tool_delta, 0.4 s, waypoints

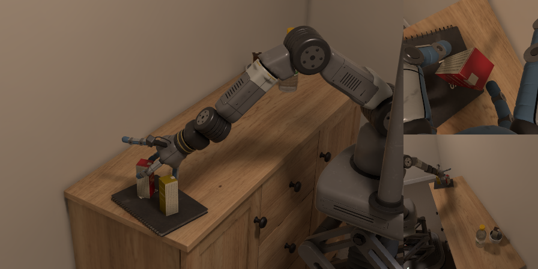R -139 911 1415, -72 66 23, 31 1 95, 62, tips 0 -37 123, 88 0 115, 0 38 123, -92 0 112. Camera 1807, 0 50 87, 100 0 0

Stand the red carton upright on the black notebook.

R505501468500500500518t500491500i507500495m500509500r496500497
